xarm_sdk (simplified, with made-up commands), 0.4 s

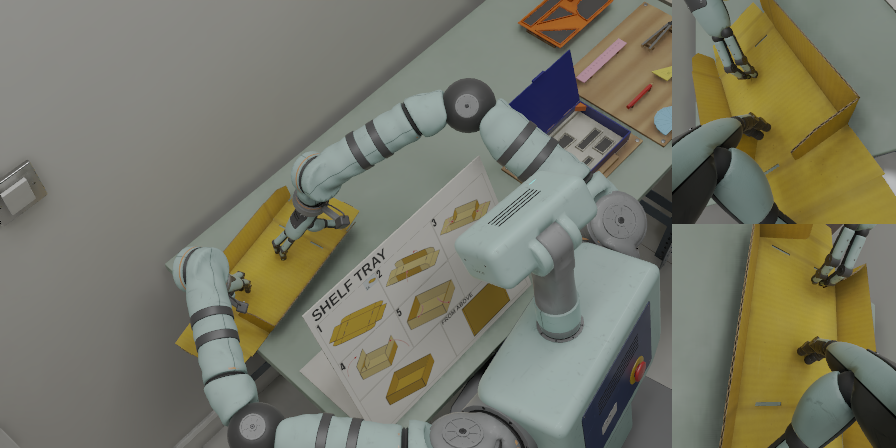R 586 -41 879, -19 -36 -91, 58 71 -40, 81, tips 13 -31 89, 18 110 90, 3 110 91. L 619 184 889, -6 37 -93, -25 89 37, 81, tips 13 31 89, 18 -110 90, 4 -111 91. Base. Camera -54 661 2340, 36 -43 -83, -82 -57 -6
right.set_servo_cartesian([585.6, -41.1, 878.5, -156.1, 4.2, 142.6])
right.set_gripper_position(850)
right.move_thumb(13.2, -31.3, 89.3)
right.move_index(18.1, 109.9, 89.8)
right.move_middle(3.2, 110.5, 91.0)
left.set_servo_cartesian([618.8, 184.1, 889.3, 158.1, 2.0, -165.1])
left.set_gripper_position(850)
left.move_thumb(13.4, 30.9, 88.7)
left.move_index(18.2, -109.8, 89.7)
left.move_middle(3.7, -110.7, 90.6)
base.move(0.0, 0.0, 0.0)

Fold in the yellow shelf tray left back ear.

right.set_servo_cartesian([584.4, -43.9, 871.3, -154.0, 3.8, 142.9])
right.move_thumb(13.3, -31.6, 89.1)
right.move_index(17.7, 109.7, 90.3)
right.move_middle(3.3, 109.5, 93.0)
left.set_servo_cartesian([609.9, 178.8, 871.8, 157.7, -0.2, -168.4])
left.move_thumb(13.3, 31.0, 88.5)
left.move_index(17.4, -110.2, 89.5)
left.move_middle(3.5, -110.6, 91.0)
base.move(0.1, 0.1, 0.0)
